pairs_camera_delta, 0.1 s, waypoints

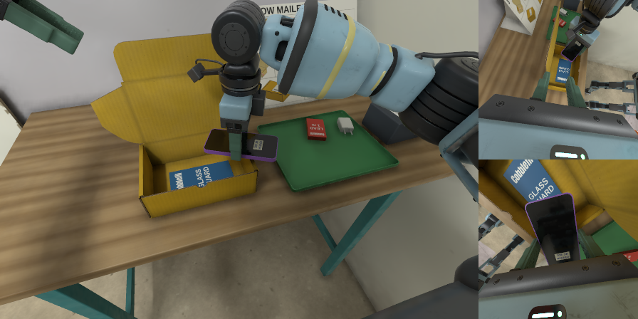R 1 -38 478, 0 70 71, 18 -70 69, 72. L -251 -179 338, 67 35 65, 29 68 -67, 32. Base. Head -17 46. Camera 1255, 0 -69 -72

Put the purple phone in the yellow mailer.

R: position x=-60 y=+10 z=-1 rotation rx=-0.1 ry=-12.3 rz=-12.9 grip=-3 | L: position x=+1 y=+1 z=+0 rotation rx=+0.1 ry=+0.0 rz=+0.0 | base forward=+0 left=-1 turn_left=+0.0 | head pan=+0.8 tilt=+0.2
